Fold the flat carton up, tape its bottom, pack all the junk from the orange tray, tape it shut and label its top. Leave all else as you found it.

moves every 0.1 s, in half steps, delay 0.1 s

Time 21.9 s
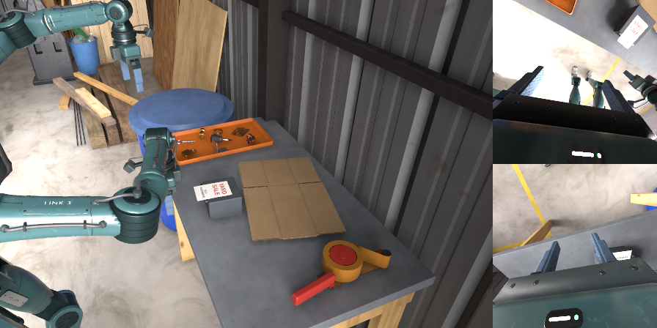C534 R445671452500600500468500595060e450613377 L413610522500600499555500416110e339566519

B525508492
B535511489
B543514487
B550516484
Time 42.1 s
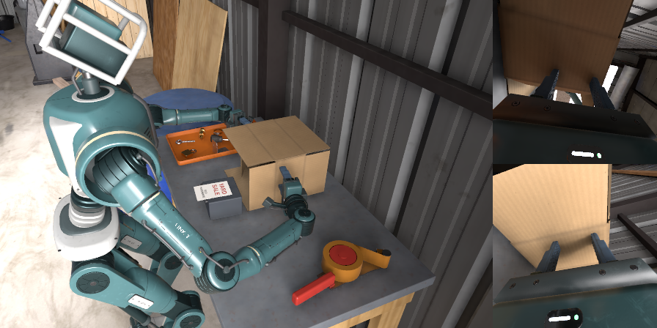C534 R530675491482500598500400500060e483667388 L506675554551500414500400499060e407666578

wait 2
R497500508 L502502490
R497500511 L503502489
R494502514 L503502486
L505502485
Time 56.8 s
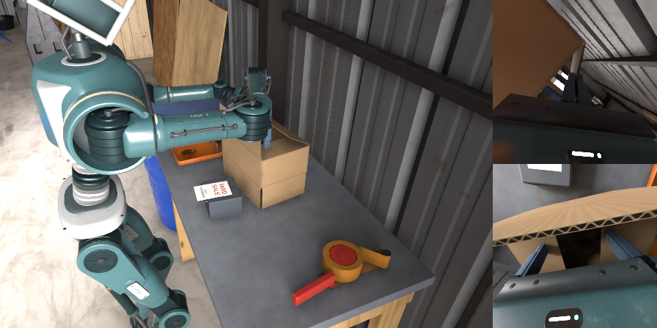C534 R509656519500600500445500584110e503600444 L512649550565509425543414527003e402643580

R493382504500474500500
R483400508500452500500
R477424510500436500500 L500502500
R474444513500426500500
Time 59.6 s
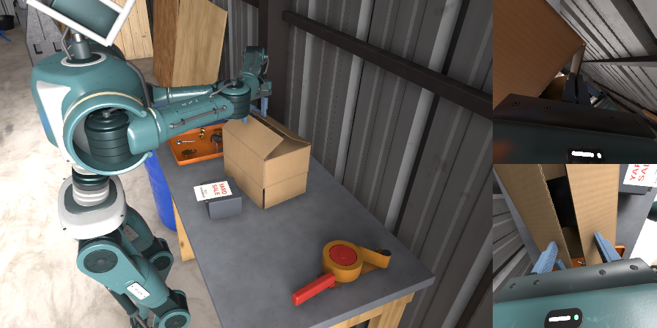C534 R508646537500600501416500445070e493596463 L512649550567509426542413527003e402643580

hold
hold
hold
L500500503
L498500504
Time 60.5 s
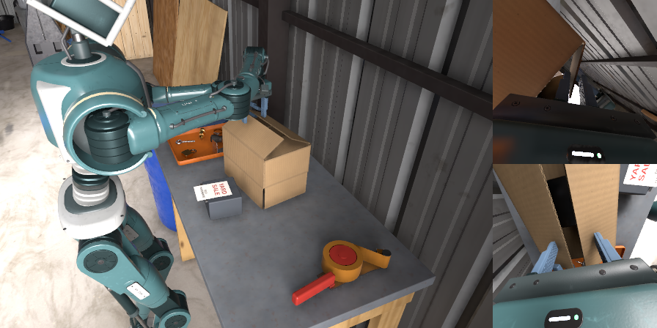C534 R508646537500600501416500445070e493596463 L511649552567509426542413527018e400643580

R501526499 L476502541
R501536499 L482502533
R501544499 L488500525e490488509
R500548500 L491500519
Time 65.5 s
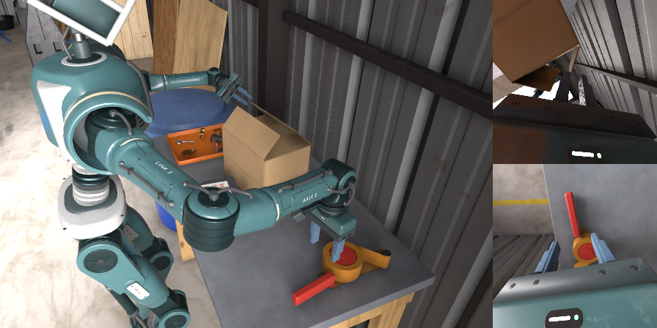C534 R547666403500600501445499583060e486601360 L504645569563513423564436542018e398634587

R518608511
R521630514499502501500 L501502501
R518620511499502499500
R510604507
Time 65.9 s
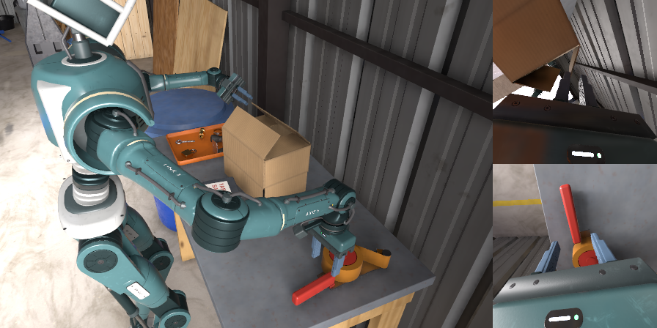C534 R550684405499600500446499584060e490607366 L504645569563513424564436542018e398634587

R503584503e512532527
R501560501e508522520
R500538500e508514515
R500518500
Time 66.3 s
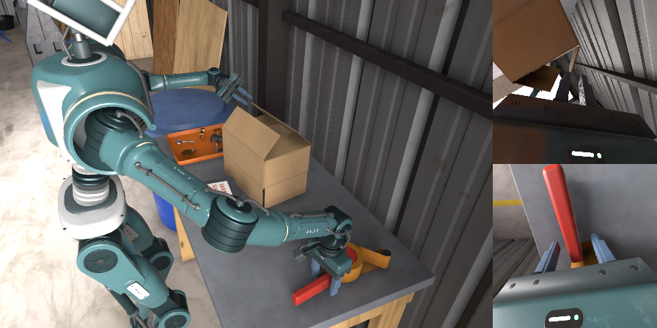C534 R551702406500600500446500584060e493615372 L504645569563513424564436542018e398634587

hold
hold
hold
hold
R500500500500502500460
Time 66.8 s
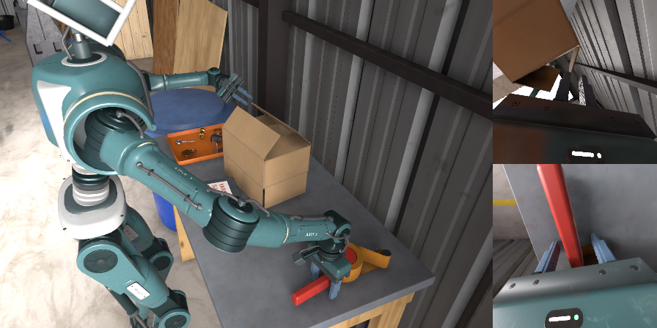C534 R552704406500600500446500584060e493615373 L504645569563513423564436542018e398634587

R500500500500502500460
R500500500500500500460
R499500499500500500460
R499500499500500500464
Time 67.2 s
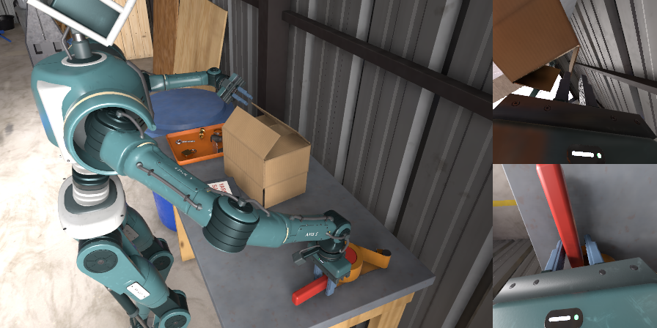C534 R552704406500600500447500585031e493615373 L504645569563513423564436542018e398634587

hold
hold
hold
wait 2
R501466501500498500500 L500498500500500500540
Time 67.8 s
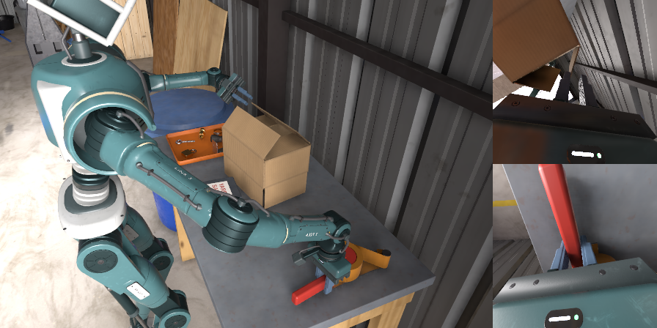C534 R551704406500600500447500585022e493615373 L504645569563513423564436542018e398634587

R501432501500494497500 L499496499504500499540
R507424507505482490500 L499482496516504494540
R507434507508466482500 L499466493528506486540
R509448513510450475500 L502450487539510480540
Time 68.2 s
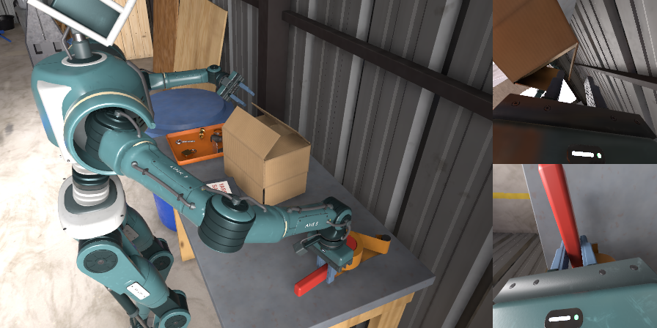C534 R552693407504600501439501579022e492611369 L503642569562517424563431535044e398633588

R511454517510438469500 L502442482548512478540
R510450523507434466500 L502438476552516477540
R512438525506436465500 L506440471551518475533
R511424530503436462500 L506442465549520477500
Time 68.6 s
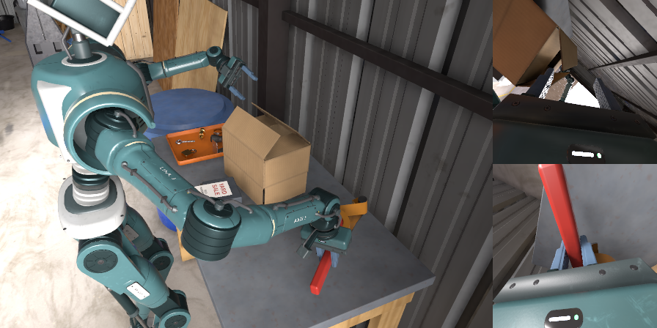C534 R554682411523597512412516545022e486606361 L504630564559534426551414502080e399627591

R513414535499438460500 L508446458548522478500e531462510
R513404537495440459500 L508450452548526478500
R512396540493442457500 L509452451549528480500
R512390543491444454500 L508456447548530481500
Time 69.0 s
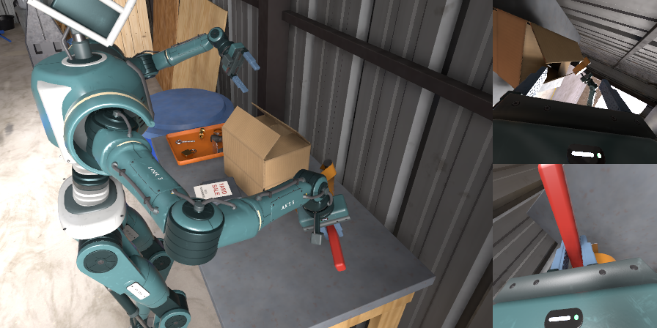C534 R556663418543587524410544500022e480602355 L506619555553550432533414462100e405619593

R514388542487446453500 L509460445545530481500
R512384543482448451500 L510464442543532482500
R511380544481450450500 L510470442545534484500
R512380543480454448500e500482497 L510476442543538485500
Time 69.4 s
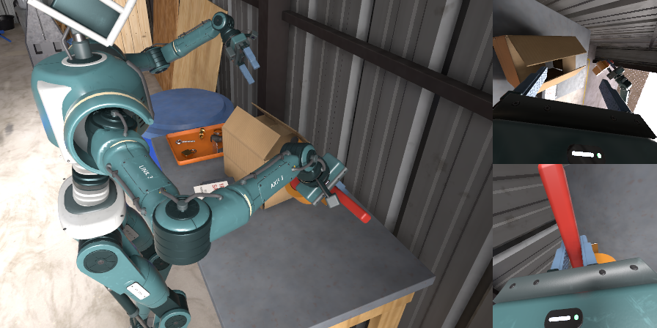C534 R559639427560572535439569461022e476598352 L508611543546565440509429430100e417612591

R512384543477458448500e504482502 L509480445542538486500
R511386542474460448500 L508488447540540488500
R510390540473462446500 L508494449539542489500
R510394537470466443500 L506502451537544490500
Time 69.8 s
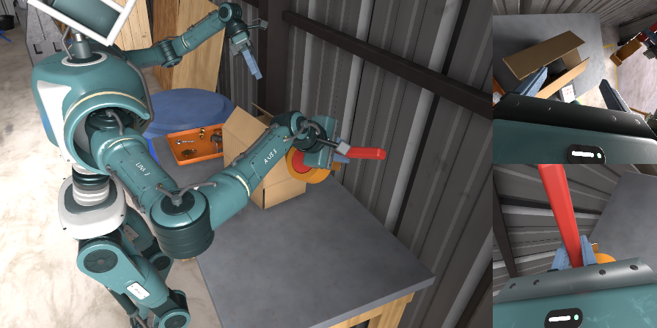C534 R561615436573553544486574434022e477595352 L510608531537578450479455413100e430605586

R508400536469470442500 L508508455536544492500
R507408531466474442500 L506516459534546493500
R506418527464478440500 L504524466534546496500
R505430523463482439500 L501534472533548497500
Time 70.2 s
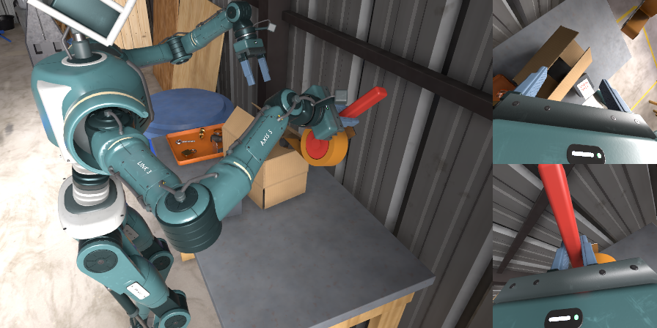C534 R563594443581531549530551419022e479594354 L512610522527588462448480417100e441599579

R502442520464484440500 L501540477531550499500
R502454517462488440500 L499548484530550500500
R501464513464492443500 L499550490527546500500
R500480506479494465500 L499534496517530501500
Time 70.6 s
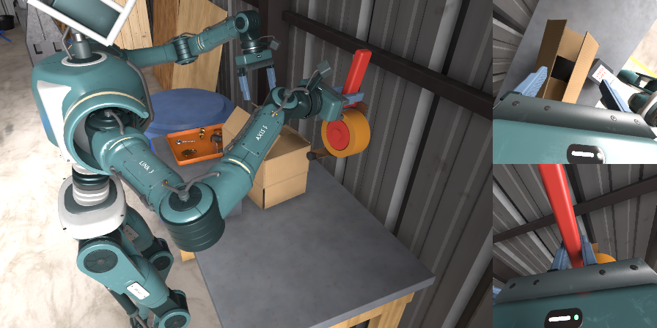C534 R564583447585507552552507415022e480594355 L512619517516595475421497439100e447598572

R499490501
R499496499499500499500
hold
hold
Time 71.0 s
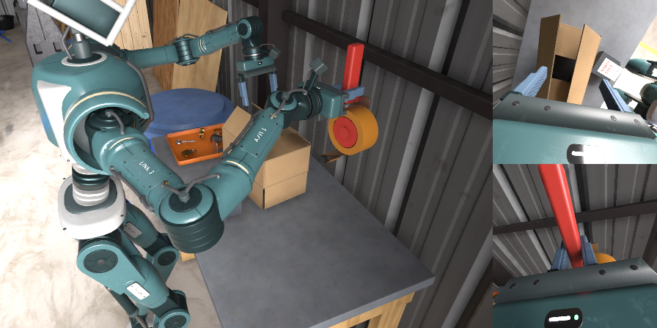C534 R564581447584501554554497416022e480595354 L512622517514597478416500446100e449598570

hold
B500501500
B500506500
B500513500
R498498504499500499500 B500520501
B500525501
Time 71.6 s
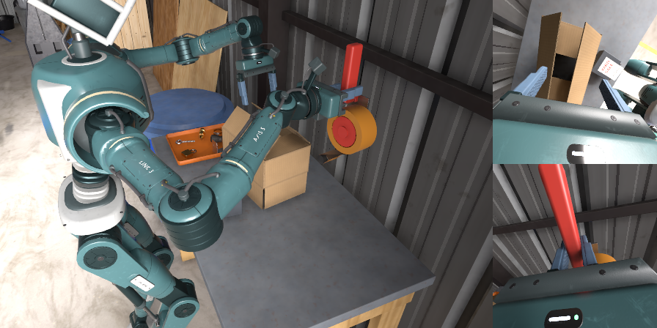C534 R563581449584501554554497416022e479595357 L511622519514597479416500446100e448598573

B500529501
B500532500
B500535501
B499535501
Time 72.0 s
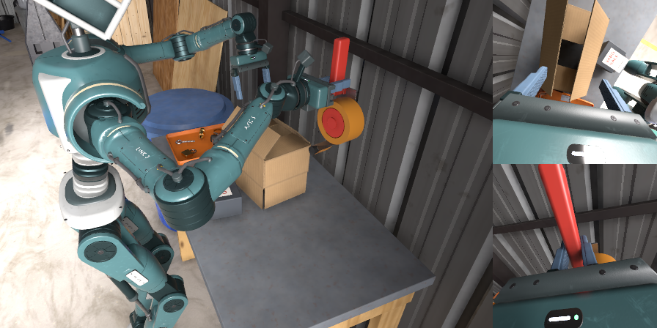C534 R559581461584501554554496416022e475595368 L506622531514597478416500446100e443598584

B499533501
B500531501
B501528501
R500498500 B500524500
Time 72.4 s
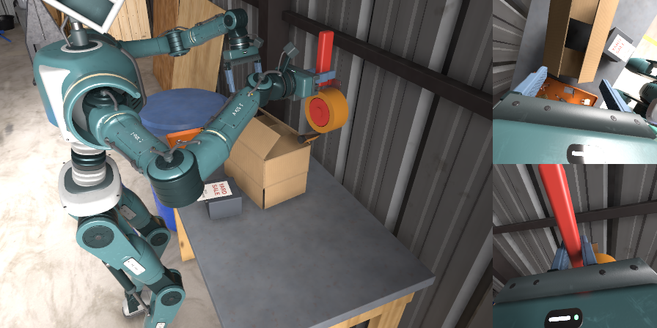C534 R553581475584501554554496416022e469595382 L500622544514597478416500446100e437598597

B500518500
B500511500
hold
hold
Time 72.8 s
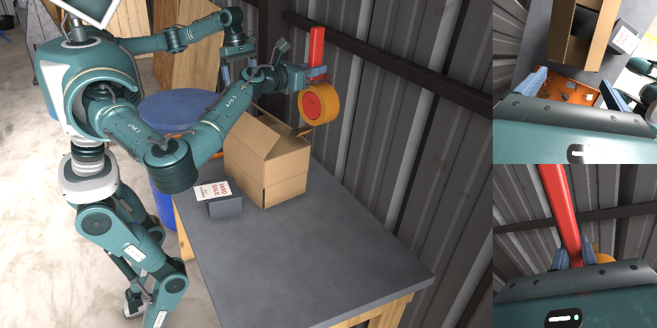C534 R550581483584501554554496416022e466595389 L497622552514597478416500446100e434598605

hold
hold
hold
R497542500 L520532471472502482500
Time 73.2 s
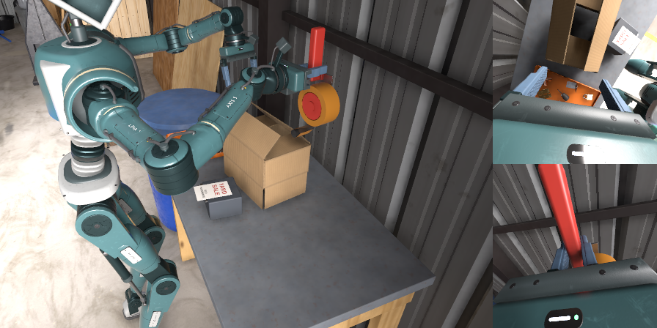C534 R550581483584501554554496416022e466595389 L497622552514597478416500446100e434598605

R496586496500502500500 L539564442448502467500
R494604497 L541580441445502466500
R494596500 L533576451455502471500
R494586500 L521574467470502479500
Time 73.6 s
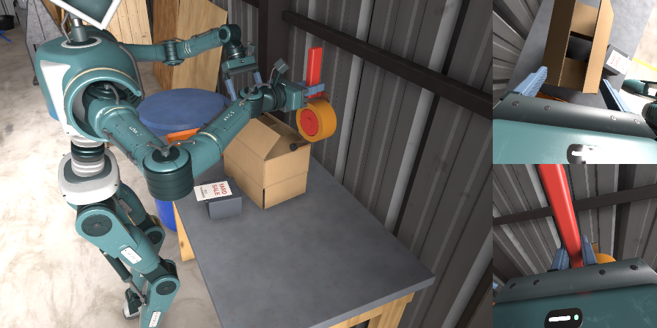C534 R549596482585501553553497415022e465598388 L504633543529583452415499447100e428614607

R494576503 L512574481484500488500
R494556508 L507570490492500494500
R491538514 L503562494496500498500
R491524517 L500556497
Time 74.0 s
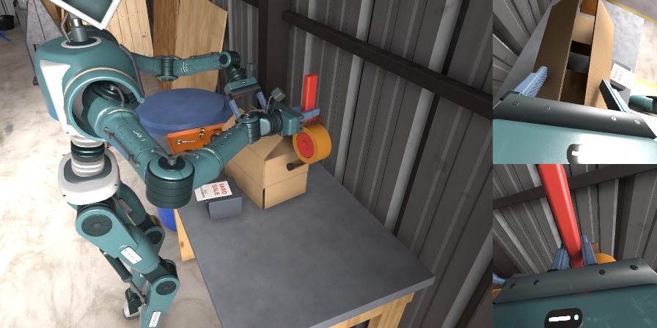C534 R548612483585501553553497415022e465603389 L507647538538571440415501447100e422628606

R488514519 L499546501
R488504522 L497536503
R486502523 L497528503
R488500522 L499524501
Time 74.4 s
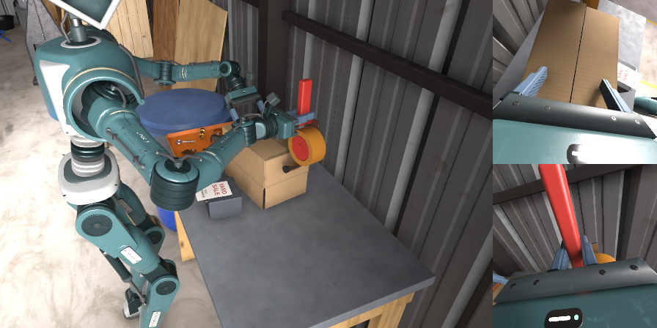C534 R546616487585501553553497415022e467606391 L507653537539569439415501447100e421631605

R488500522
R494498514
R498498507
hold
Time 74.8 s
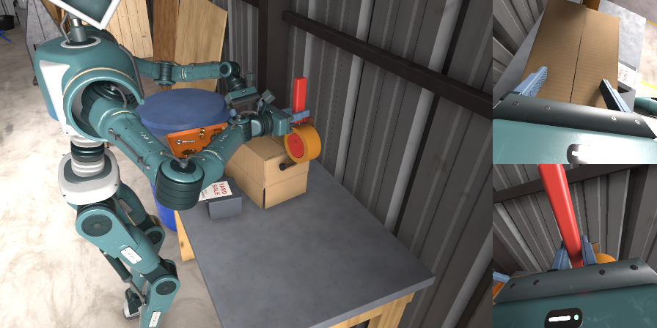C534 R543616491585501553553495415022e468607393 L507654537539569439415500447100e421631605

hold
R498484507 L497522503504500504470
R497468511
R497456511
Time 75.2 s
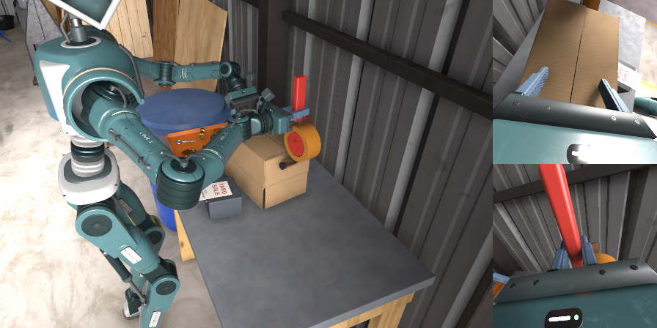C534 R543614491585501553553494415022e469607393 L507654537538569438415500447091e421631605

R497456508
R495462513504498502500
R489468521503500500500
R482476533499500499500
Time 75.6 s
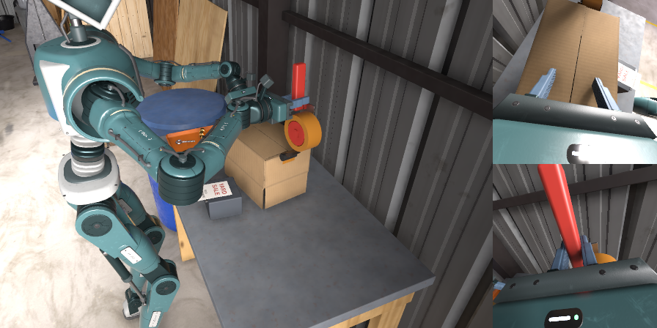C534 R542606492585501553553493415022e469604393 L507654537538569439415500447070e421631605

R477490540496498498500
R475500544496498498500e526502528
R474506546494500497500
R477506546490500495500
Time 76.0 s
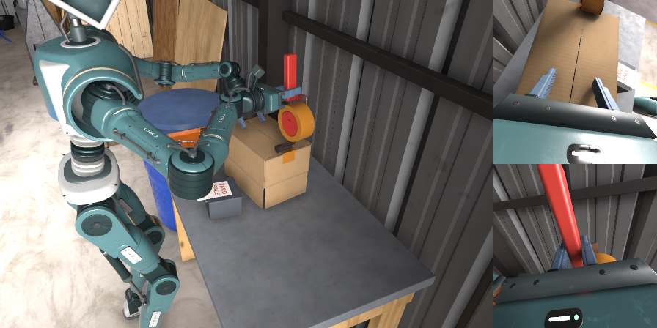C534 R537603501585500553553489416022e474605397 L507654538538569439415500447070e421631605

R478506542490500495500
R486508526
R497508511497498500500
hold
